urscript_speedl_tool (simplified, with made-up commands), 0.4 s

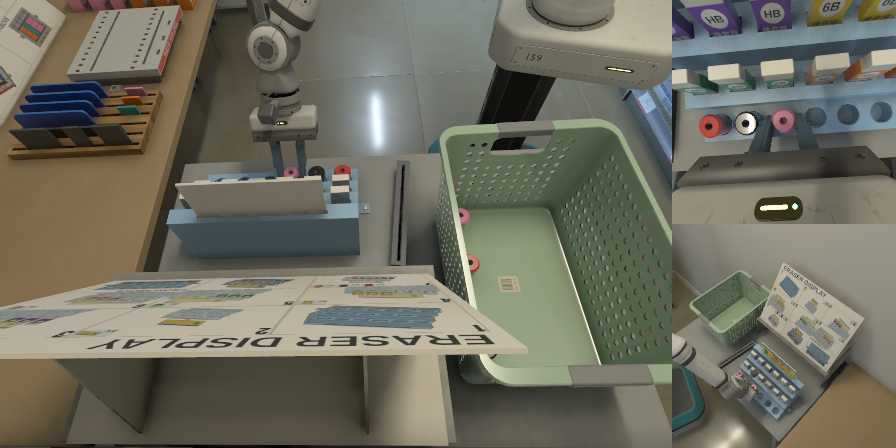R -125 578 450, -1 91 -42, -100 0 0, 30. Camera 1427, -6 86 50, 100 7 0

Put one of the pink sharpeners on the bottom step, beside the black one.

speedl(in_tool([0.000, 0.000, 0.001, 0.00, 0.00, 0.00]), a=5)
rq_move(162)
